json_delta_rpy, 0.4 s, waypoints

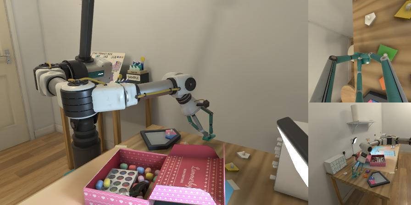R 650 212 52, 29 51 -81, -40 -71 -58, 8, tips 0 -10 199, 9 4 199, -10 5 199. Camera 1061 -609 462, -63 72 -29, 75 66 -1

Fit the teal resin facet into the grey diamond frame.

{"arm": {"position": {"x": -103.4, "y": -101.6, "z": 14.6}, "rotation": {"roll": -1.6, "pitch": 0.9, "yaw": -25.2}, "grip": 0.00, "thumb": {"thumb_x": 0.0, "thumb_y": 3.9, "thumb_z": -1.1}, "index": {"index_x": -7.3, "index_y": -3.2, "index_z": -2.5}, "middle": {"middle_x": 8.0, "middle_y": -4.0, "middle_z": -3.0}}}
